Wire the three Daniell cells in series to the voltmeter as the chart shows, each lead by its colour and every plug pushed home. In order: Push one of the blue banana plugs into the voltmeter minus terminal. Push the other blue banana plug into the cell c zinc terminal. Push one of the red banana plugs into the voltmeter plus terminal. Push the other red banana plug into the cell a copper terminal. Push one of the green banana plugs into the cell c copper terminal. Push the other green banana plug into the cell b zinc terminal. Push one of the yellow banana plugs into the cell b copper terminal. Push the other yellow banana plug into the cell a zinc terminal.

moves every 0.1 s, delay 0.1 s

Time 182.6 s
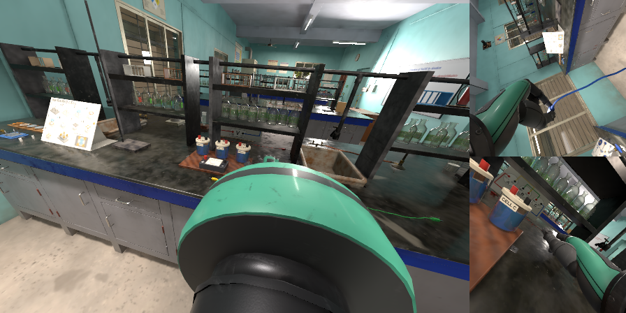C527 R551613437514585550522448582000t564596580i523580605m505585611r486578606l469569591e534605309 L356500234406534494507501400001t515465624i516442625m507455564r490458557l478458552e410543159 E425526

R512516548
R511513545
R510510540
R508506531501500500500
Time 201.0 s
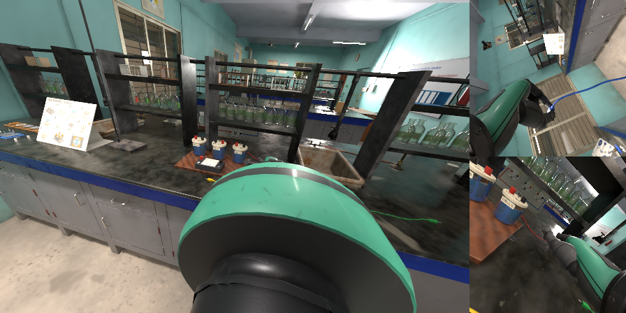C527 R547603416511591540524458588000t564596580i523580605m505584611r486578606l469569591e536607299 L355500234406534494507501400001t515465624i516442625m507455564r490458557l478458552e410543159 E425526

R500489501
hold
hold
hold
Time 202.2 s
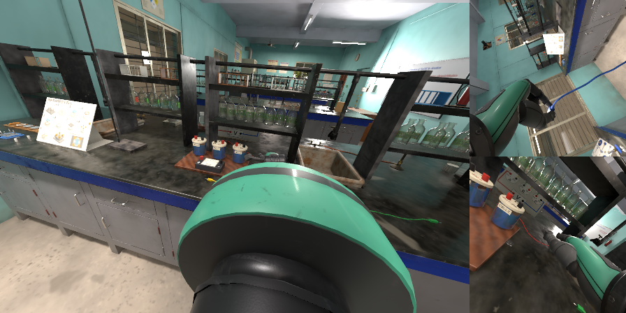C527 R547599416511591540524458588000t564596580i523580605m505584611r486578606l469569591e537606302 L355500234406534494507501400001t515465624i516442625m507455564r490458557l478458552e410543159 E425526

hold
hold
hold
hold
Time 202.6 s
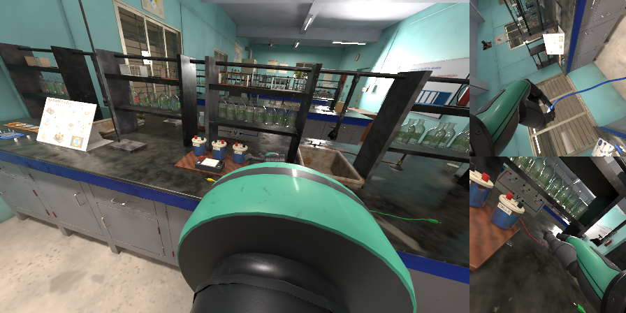C527 R547599416511591540524458588000t564596580i523580605m505584611r486578606l469569591e537606302 L355500234406534494507501400001t515465624i516442625m507455564r490458557l478458552e410543159 E425526

hold
hold
hold
hold
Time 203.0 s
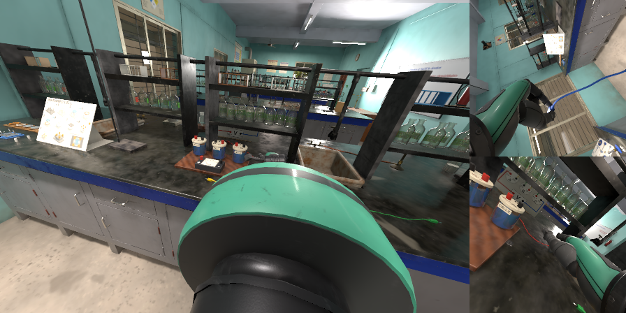C527 R547599416511591540524458588000t564596580i523580605m505584611r486578606l469569591e537606302 L355500234406534494507501400001t515465624i516442625m507455564r490458557l478458552e410543159 E425526

hold
hold
hold
hold
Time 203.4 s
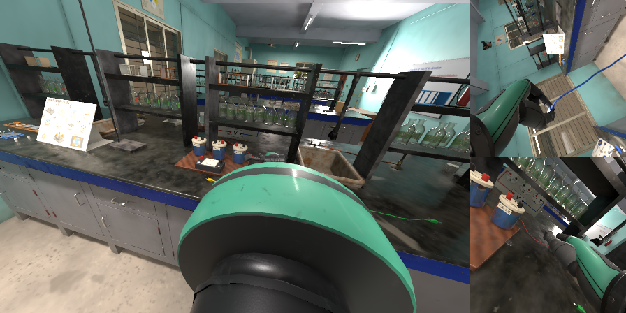C527 R547599416511591540524458588000t564596580i523580605m505584611r486578606l469569591e537606302 L355500234406534494507501400001t515465624i516442625m507455564r490458557l478458552e410543159 E425526

hold
hold
hold
hold
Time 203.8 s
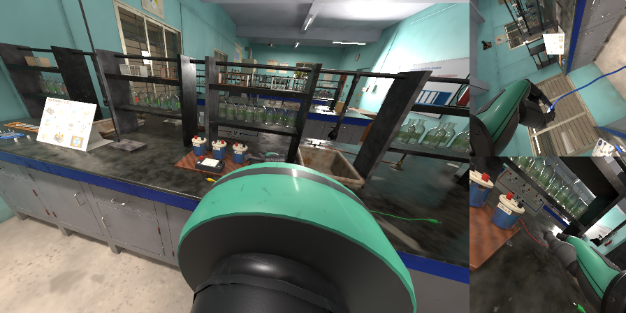C527 R547599416511591540524458588000t564596580i523580605m505584611r486578606l469569591e537606302 L355500234406534494507501400001t515465624i516442625m507455564r490458557l478458552e410543159 E425526

hold
hold
hold
hold
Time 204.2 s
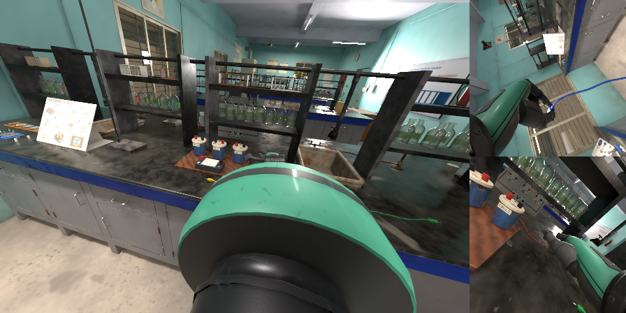C527 R547599416511591540524458588000t564596580i523580605m505584611r486578606l469569591e537606302 L355500234406534494507501400001t515465624i516442625m507455564r490458557l478458552e410543159 E425526

hold
hold
hold
hold
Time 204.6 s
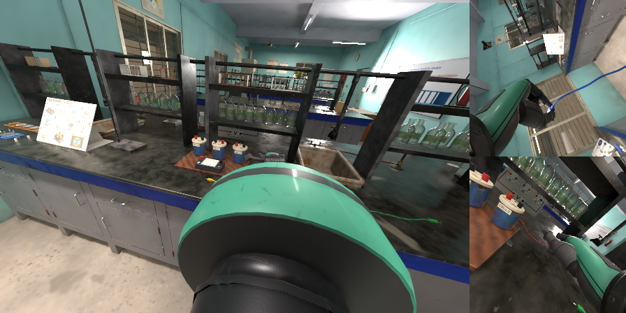C527 R547599416511591540524458588000t564596580i523580605m505584611r486578606l469569591e537606302 L355500234406534494507501400001t515465624i516442625m507455564r490458557l478458552e410543159 E425526

hold
hold
hold
hold
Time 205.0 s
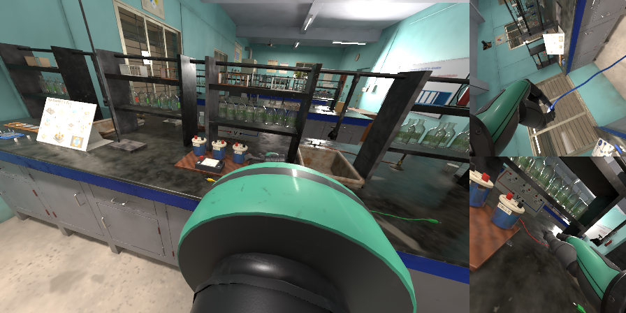C527 R547599416511591540524458588000t564596580i523580605m505584611r486578606l469569591e537606302 L355500234406534494507501400001t515465624i516442625m507455564r490458557l478458552e410543159 E425526

hold
hold
hold
hold
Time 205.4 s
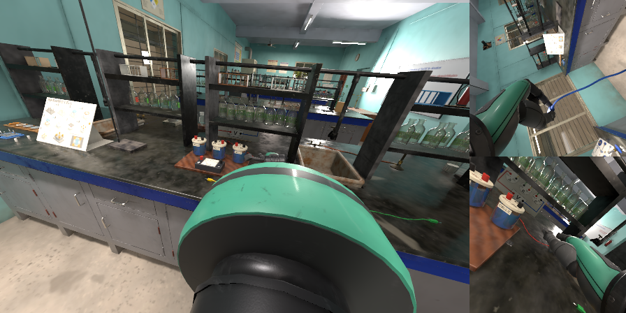C527 R547599416511591540524458588000t564596580i523580605m505584611r486578606l469569591e537606302 L355500234406534494507501400001t515465624i516442625m507455564r490458557l478458552e410543159 E425526

hold
hold
hold
hold
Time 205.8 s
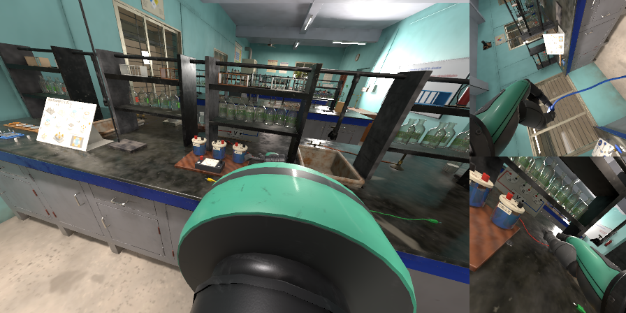C527 R547599416511591540524458588000t564596580i523580605m505584611r486578606l469569591e537606302 L355500234406534494507501400001t515465624i516442625m507455564r490458557l478458552e410543159 E425526

hold
hold
hold
hold
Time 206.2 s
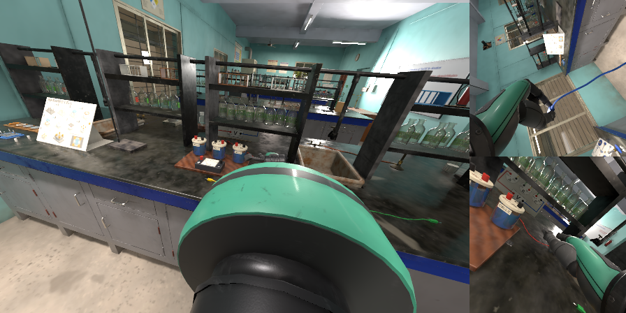C527 R547599416511591540524458588000t564596580i523580605m505584611r486578606l469569591e537606302 L355500234406534494507501400001t515465624i516442625m507455564r490458557l478458552e410543159 E425526

hold
hold
hold
hold
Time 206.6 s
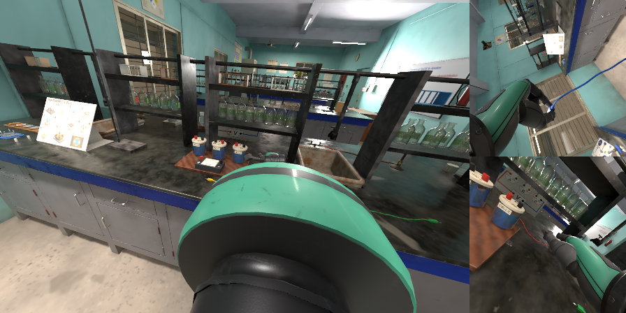C527 R547599416511591540524458588000t564596580i523580605m505584611r486578606l469569591e537606302 L355500234406534494507501400001t515465624i516442625m507455564r490458557l478458552e410543159 E425526

hold
hold
hold
hold
